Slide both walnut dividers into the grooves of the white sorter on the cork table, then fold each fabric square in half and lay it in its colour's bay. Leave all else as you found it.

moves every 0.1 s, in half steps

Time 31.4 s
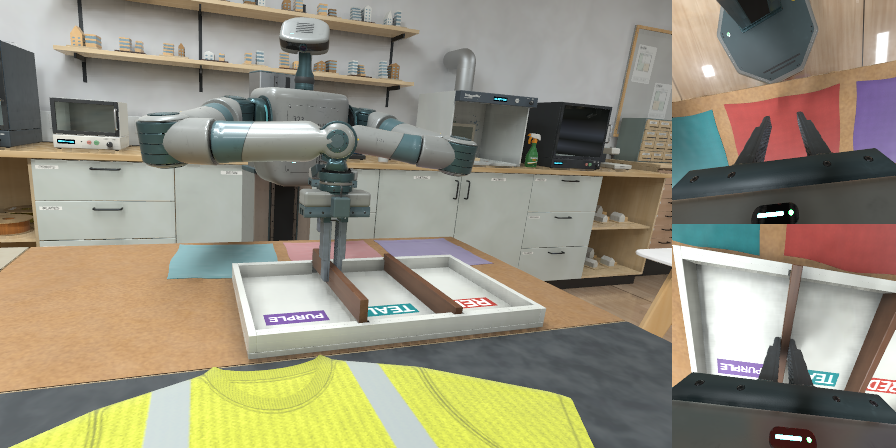C513 R502578445501600498595500530013e418515460 L501578538500600500596500527048e584519544

R500518504504500503500
R499520503504500503500
R499520503
R499518503
R499512503
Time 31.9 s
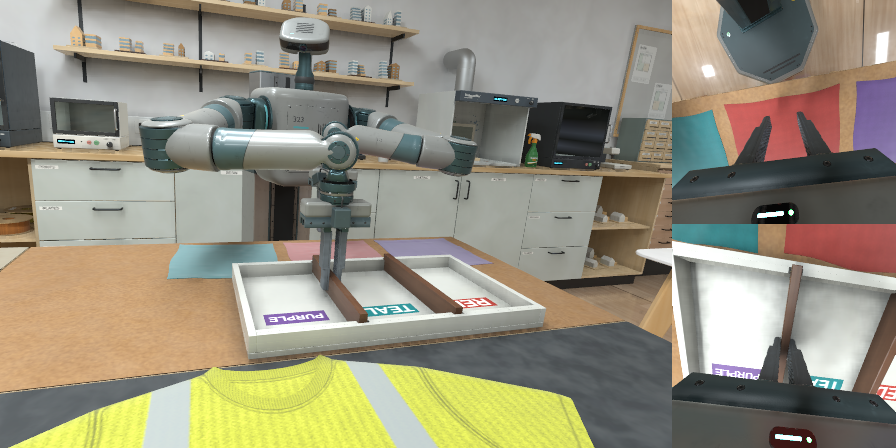C513 R502583445500600500595500530013e419517460 L501578539500600500596500527048e584519544

hold
hold
hold
R500500504500500500523 L498498501
R500496504500500500525
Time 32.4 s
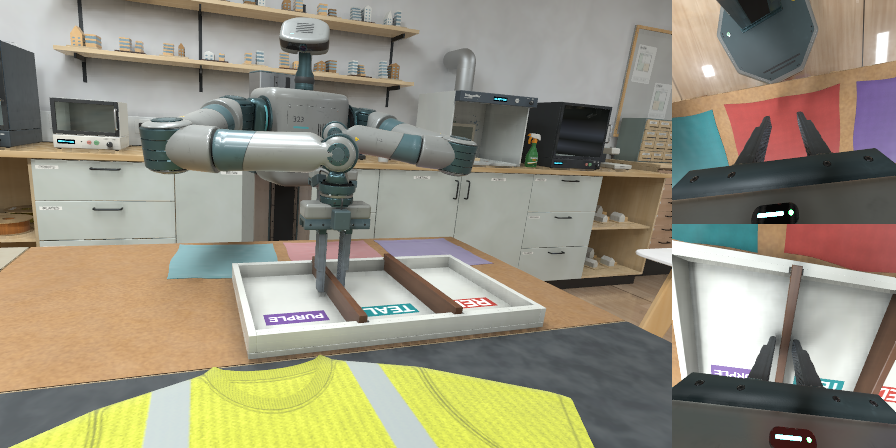C513 R502584445500600500595500530038e419518460 L500578538500600500596500527048e584519544

R501480502
R502456504500500500506
R504426516
R507408535e511450494
R512424570e512464496
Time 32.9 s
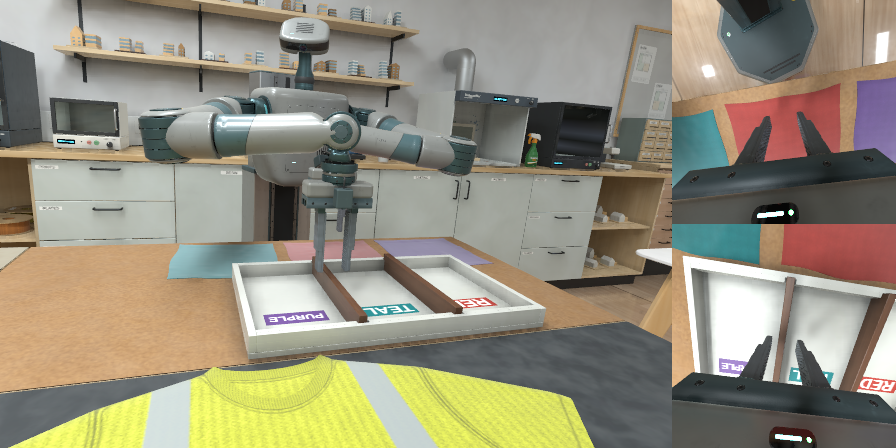C513 R503572448500600500595500530044e419513460 L500578538500600500596500527048e584519543

R519456603500502500503e517482498
R525486627
R526498635500502500503
R526504638501502502500
R525510636
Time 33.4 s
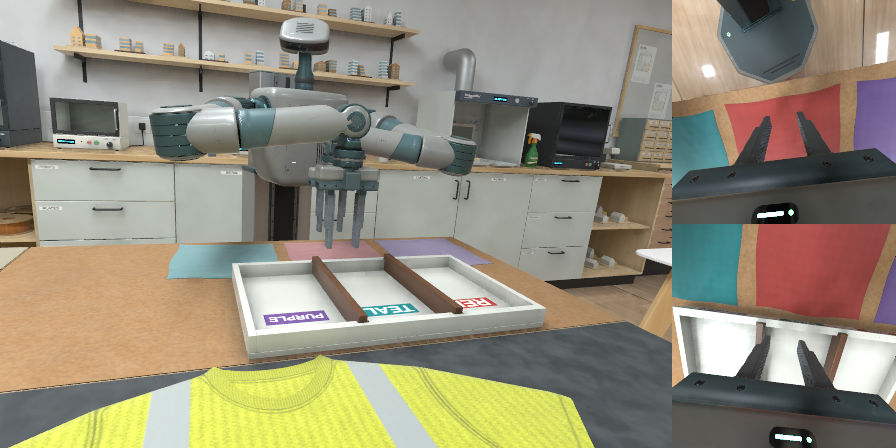C513 R508569474500600499596501529050e425511459 L500578538500600500596500527048e584519543

R525524632503502501500
R524538623502502499500
R518544599
R512538570
R506524537
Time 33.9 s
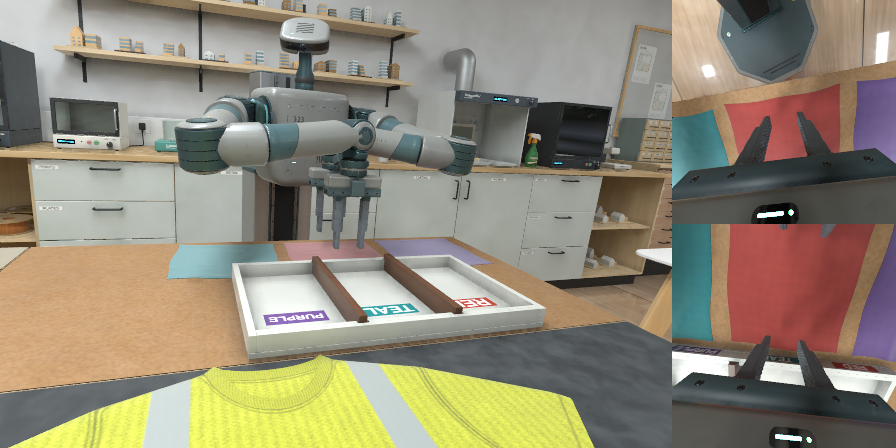C513 R512577495500600499596500528050e436517460 L500578538500600500596500527048e584519543

R502512517
hold
hold
hold
R501512502 L499512503
R498526501 L498528501
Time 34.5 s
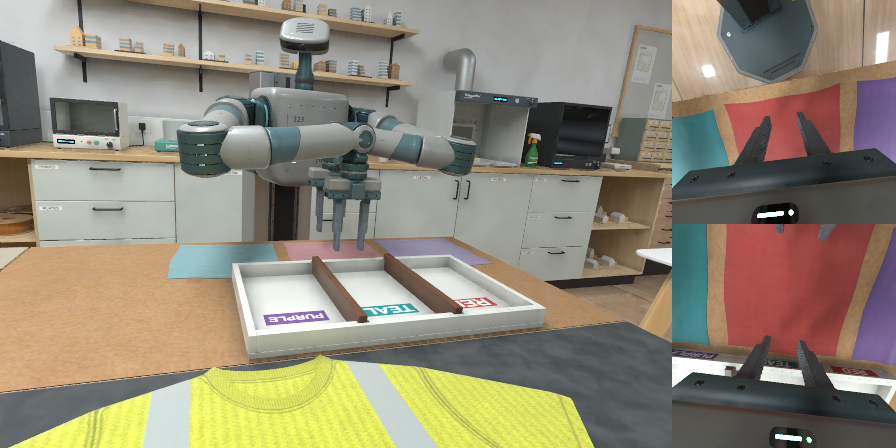C513 R512578496500600500596500528050e436519461 L500578538500600500596500527048e584519543

R497544499 L497546499
R497552499 L497552499
R499546498 L497546499
R498534501 L499534503
L499518503
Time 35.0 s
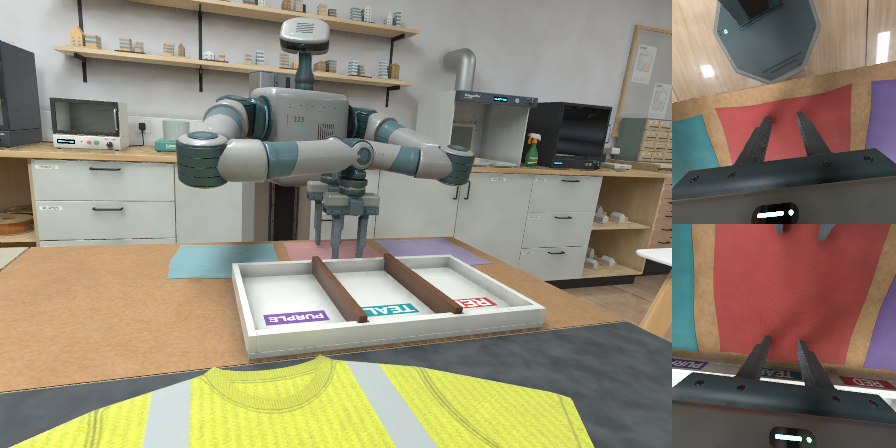C513 R512588496500600500596500528050e435524462 L500588538500600500596500527048e584526545

R499508503500500500489 L499510503500500500491
hold
R501504502500500500490 L499504503500500500490
R499504503
R500504504500500500490 L500504504500500500490
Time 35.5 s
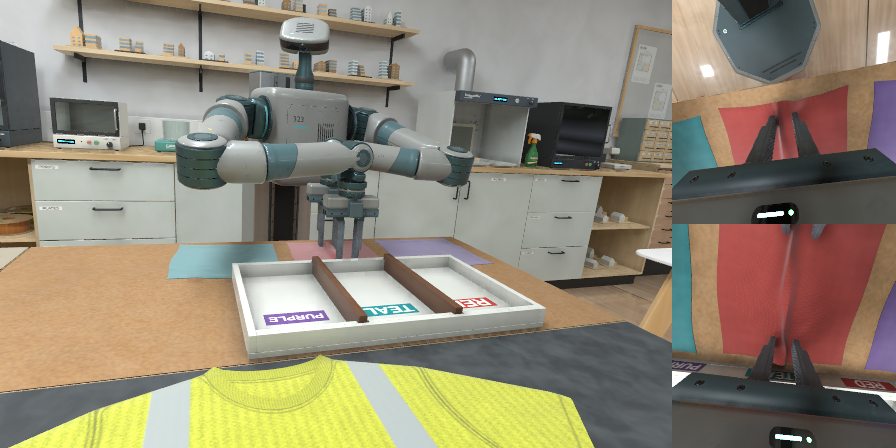C513 R512588496500600500596500528029e435525462 L500588538500600500596500527029e583526545

R498504505501500502490 L500504504500500500490
R498504505501500502490 L499506507500500500490
R499504507501500502490 L499506507500500500490
R499504507500500500495 L500506509500500500495
R498504505500500500495 L501506506500500500495
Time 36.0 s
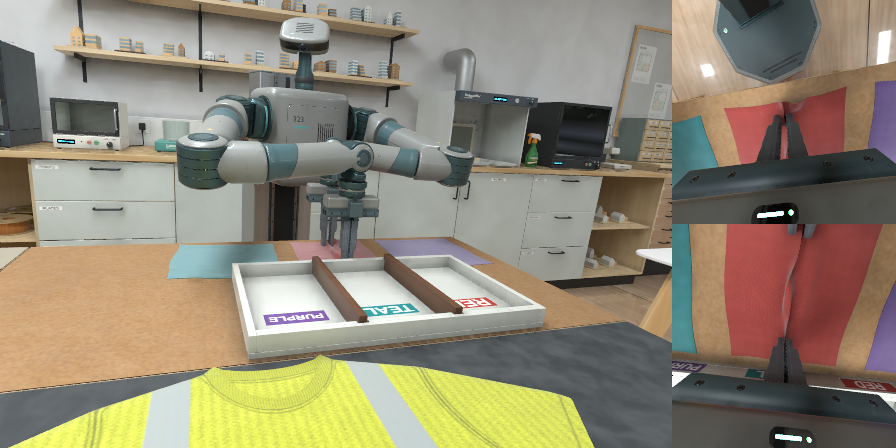C513 R512588496500600500596500528003e435525462 L499588538500600499596500528010e583527545

hold
hold
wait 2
R500490504 L500488504
R500472504 L500468504502500499500
R500442504 L499438503
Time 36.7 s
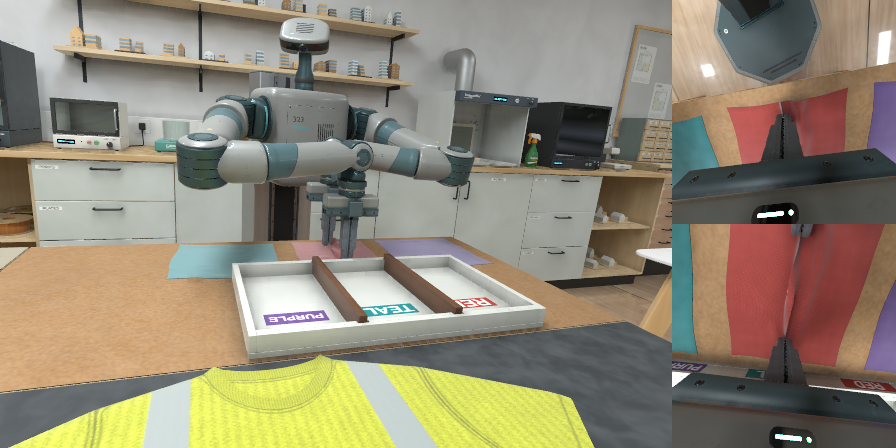C513 R512588496500600500596500528003e435524462 L499588538500600499596501528002e583526544

R500416504 L500414504
R500400504 L498400505
R500396504 L501396506
R500394504e513432495 L501394506502500499500
R500394504e512412496 L501394506e502398495
